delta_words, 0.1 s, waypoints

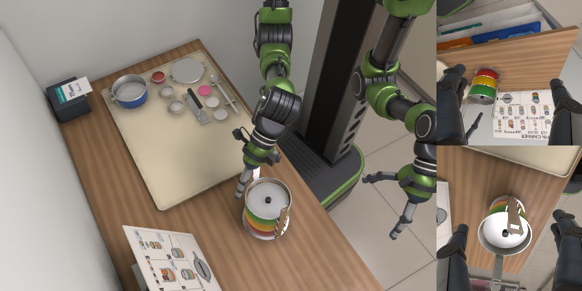R 64 951 504, 1 100 -1, 67 0 74, 126, tips 0 -75 146, 12 74 147, -12 74 146. L 364 936 404, -42 91 -8, 19 0 -98, 126, tips 0 75 145, 12 -74 147, -12 -74 147. Base. Camera 1139, -3 85 53, 100 4 0

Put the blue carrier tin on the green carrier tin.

R left 41 down 2 away 56 tipaway 1 cw 11t500500500i500499500m500499500 L right 0 tipaway 0 B500500500
